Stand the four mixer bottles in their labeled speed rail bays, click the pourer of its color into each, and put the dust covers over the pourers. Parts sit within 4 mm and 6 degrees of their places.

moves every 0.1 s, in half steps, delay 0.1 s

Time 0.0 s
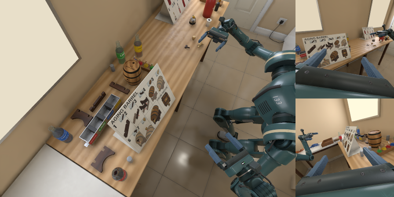C561 R582678440431509428429507570110e680717470 L565666296451512587586524545110e609733252

hold
R500496500 L500496500
R500486500e500486500 L500486500e500486500
R500474500e500472500 L500474500e502474502
R500462500e500460500 L500462500e500462502
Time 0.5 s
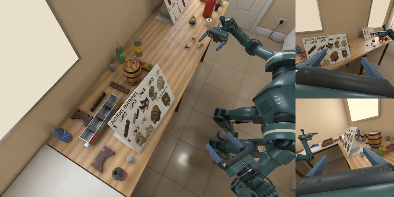C561 R582676440431509428429507570110e680716470 L565664296451512587586524545110e609732251

R500452500e498456502 L500452500e498452496
R500446500e496452502 L500446500e495448492
R500448500e498452502 L500448500e496450494
R500458500e500456500 L500458500e500458500
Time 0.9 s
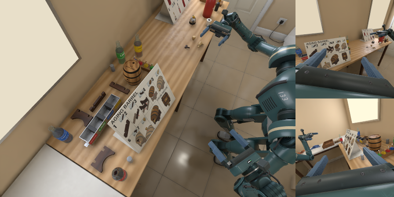C561 R582665439431509428429507570110e680707470 L565653296451512587586524545110e608722251

R500460500e502460500 L500460500e502460502
R500458500e500458500 L500458500e500458502
R500456500e500458500 L500456500e500458502
R500456500e500456500 L500456500e500456500
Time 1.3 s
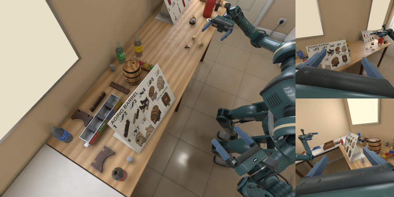C561 R582656439431509428429507570110e680698470 L565645296451512587586524545110e608713251

R500456500e500456500 L500456500e500456500
R500456500e500456500 L500456500e500456500
R500458500e500458500 L500458500e500458500
R500458500e500458500 L500458500e500458500
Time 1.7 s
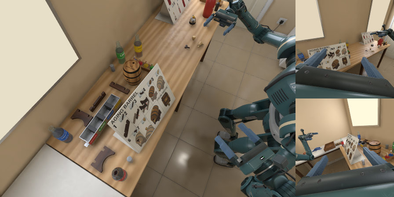C561 R582647440431509428429507570110e680689470 L565635296451512587586524545110e608704251

R500462500e502460498 L500462500e502462504
R500472500e506466496 L500472500e507470509
R500486500 L500486500e507484507
hold
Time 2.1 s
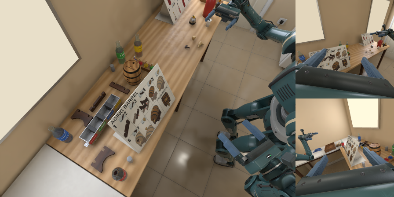C561 R582640440431509428429507570110e680680470 L565628296451512587586524545110e609696251

hold
hold
hold
hold
B503501499
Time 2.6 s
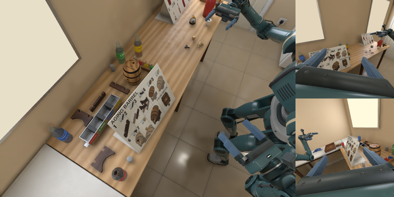C561 R582640439431509428429507570110e680680470 L565628296451512587586524545110e609695252

B509505498
B517510496
B526514494
B534518492
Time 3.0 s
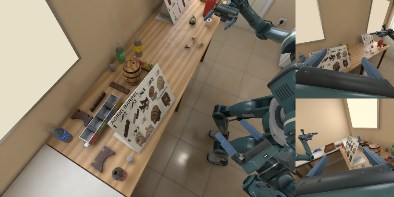C561 R579640440431509429429507570110e677680469 L561628296452512587586524545110e605695251

B541522490
B548526489
B553528488
B557531487
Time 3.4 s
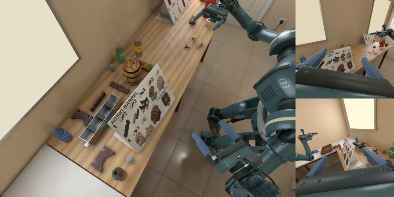C561 R564640439429509431431507572110e663680466 L541628296454512588587524542110e584695251

B560532486
B563534485
B563534485
B562533485
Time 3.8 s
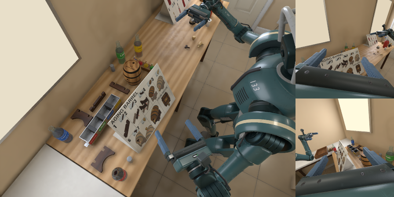C561 R539640439426509434434507575110e639680462 L511628298458512590589524539110e552695250

B562533485
B560532486
B556530487
B551527488
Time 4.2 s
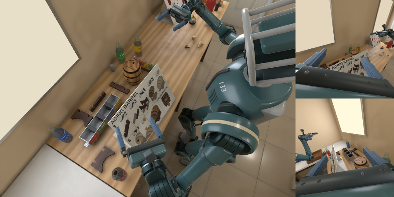C561 R514640441423509437437507577110e615680459 L480628300462512592591524535110e519695251

B545524489
B539521491
B531517493
B524513494
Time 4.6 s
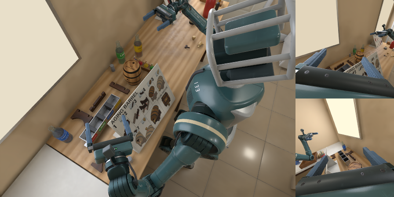C561 R495640443421510439440507579110e597680458 L457629303465512593592524532110e494695253

B515508496
hold
hold
hold
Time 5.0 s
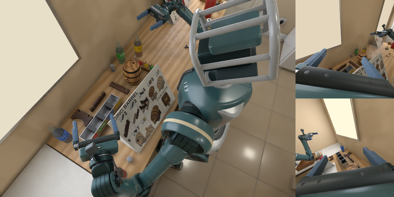C561 R488640443420510440441507580110e591680457 L448628305466512593592524531110e485695254

hold
hold
hold
hold
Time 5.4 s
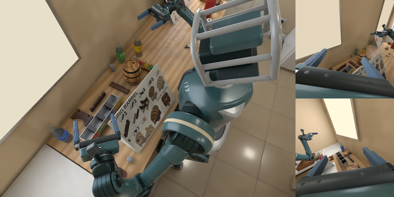C561 R489640443420509440441507580110e591680457 L449628305466512593592524531110e486695254

R496508507501504496460 L496504501497496497460
R491518515500510490460 L488508501496490491460
R490524519500518484460 L482514500492482485460
R489528521501524479460 L475518500491476480460
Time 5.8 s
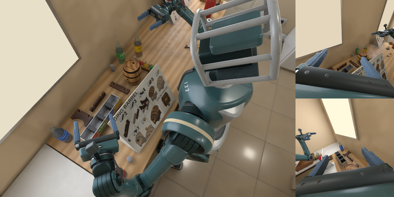C561 R488642445419512443443509582098e592679458 L448629305463515592592522533100e486695253

R487530522502526475462 L471520501488474476460
R485532524501528473500 L469524501488472476468
R485534524501528473500 L466526502486472477500
R488532526501528473500 L461530501488472476500
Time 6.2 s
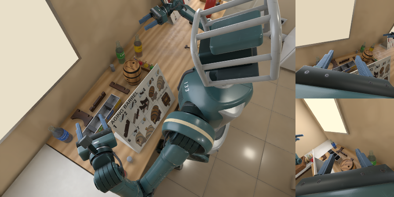C561 R485648450413527458462517591062e597671461 L442634305451529582587511548064e486690246

R490532525501528473500 L455532503488472476500
R490532525500528475500 L454536505488474476500
R490534527500528475500 L452538506486474477500
R490534527501526473500 L450540504488472476500
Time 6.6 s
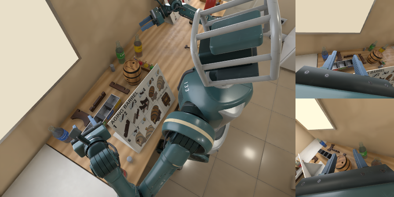C561 R483655455413544476484521596051e598664463 L433640306442545568577502564050e485683240

R490534527501526473500 L446540507488472476500
R490534527501528473500 L443542510488474478500
R492534527501528473500 L439546511486474479500
R492532527501528473500 L435548512486474477500e462438503
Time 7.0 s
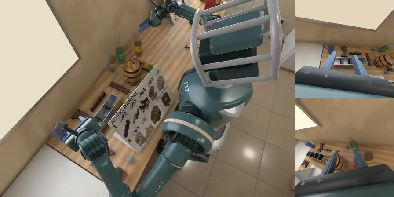C561 R481662461420560493507522597051e592662465 L422649307440561552563496578050e482671235

R492534527502528475500 L433550513488474476500e452470530
R492534527502528475500 L430552515488472476500e442500558
R492534527501528473500 L428556518488474476500e439514577
R492534527501528473500 L427556520486474477500e443516584
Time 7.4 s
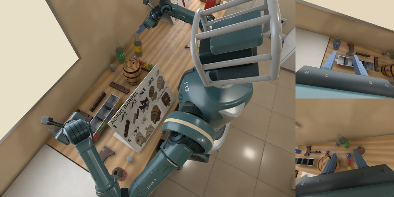C561 R479669466433574508531517594051e583663465 L407661309443575533545495589050e472663240

R494534526501528473500 L423558521486474477500e446512590
R494536526502528475500 L419558522488474478500
R494536526500526475500 L419558522489478480500
R494534524501524477500 L425552523490482484500
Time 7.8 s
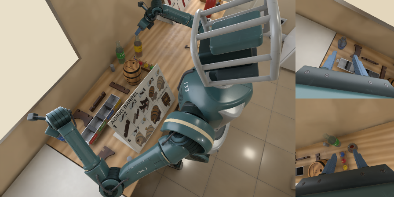C561 R478676472452585521552509585051e572663465 L391673312452586515526497597050e461665258

R493530522502518483500 L441538519493488489500
R490526519502510491500 L458526514
R495516512 L478514510
L493510506
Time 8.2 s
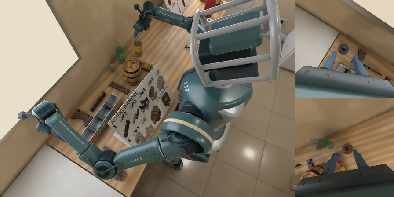C561 R476683476466590526563501578051e564664463 L378682315459591506516500599050e455663272

R502502501500500500500 L500506502
L500506500
hold
hold
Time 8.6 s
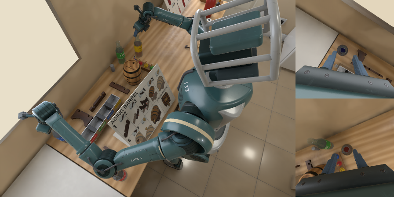C561 R476684477466590526563501577051e564664463 L377684315458591507516500599050e455664272

L500500502
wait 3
L495512495
L488526493500498500500
L482540494
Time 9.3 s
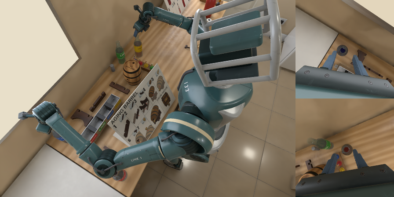C561 R476684477466590526563501577051e564664463 L377684315458591507516500599050e455664272

L480546501
L483540504
L487530505
L490524502
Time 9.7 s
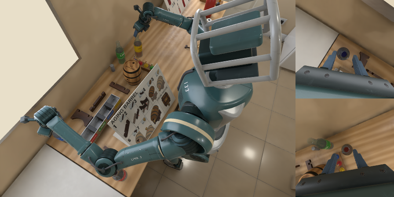C561 R476684477466590526563501577051e564664463 L373693315458591506515500599050e456666274

L492520500
L494512501
hold
hold
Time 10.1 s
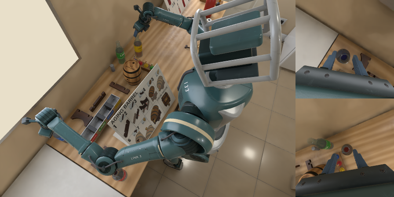C561 R476684477466590526563501577051e564664463 L371697315458591506515500599050e456667275

L500498500500500502460
L500500498500500500460
L500500498500500500460
L500500500500500500460
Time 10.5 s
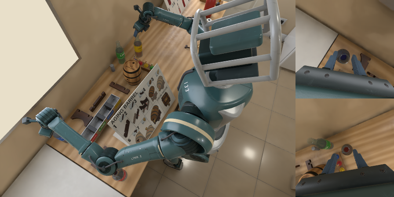C561 R476684477466590526563501577051e564664463 L371697315458590506515500599039e456667275

hold
hold
L500498502
L500484502
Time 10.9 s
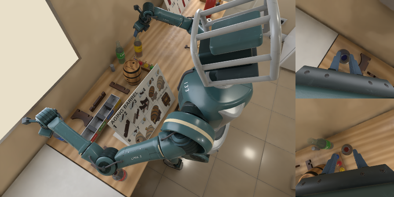C561 R476684477466590526563501577051e564664463 L371697315458590507515500599026e456667275

L505464503500502500500
L516442515500506502500
L534430529500510502500
R500500500 L550428543500512502500e497492505
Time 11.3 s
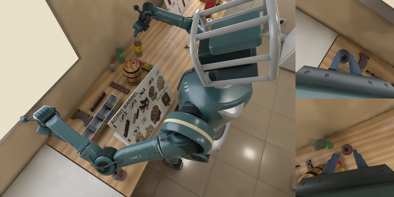C561 R476684477466590526563501577051e564664463 L372692316458591507517500599026e455665275

R500500500 L562432549500512500500
L571440552500514500500
L577448551500514502500e497492497
L582458550500514502500e499488486
